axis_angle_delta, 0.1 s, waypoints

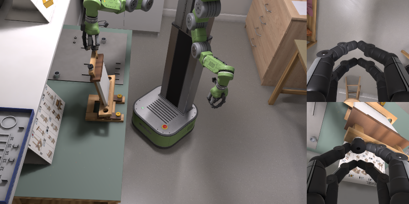R 678 -63 420, 18 8 -98, 25 96 13, 22, tips 19 -18 146, 18 20 146, -18 4 146, -18 -8 146. L 240 502 149, 0 0 -100, -88 47 0, 0, tips 19 5 146, 18 -8 146, -18 -7 146, -18 6 146. Base. Camera 1466 1046 1579, -51 -41 -76, -71 70 10

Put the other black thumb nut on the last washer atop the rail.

right position: 0.0 0.0 0.0; rotation: 0.44 -0.60 -0.67 0.9; gripper: 2.9; thumb: 0.0 -0.4 0.0; index: 0.0 0.3 0.0; middle: 0.0 0.3 0.0; ring: 0.0 -0.4 0.0
left position: 0.0 -0.1 0.0; rotation: 0.01 -0.34 -0.94 0.5; thumb: 0.0 -0.3 -0.1; index: 0.0 0.4 -0.2; middle: 0.0 0.3 -0.2; ring: 0.0 -0.3 -0.2
base: 0.0 0.0 0.0
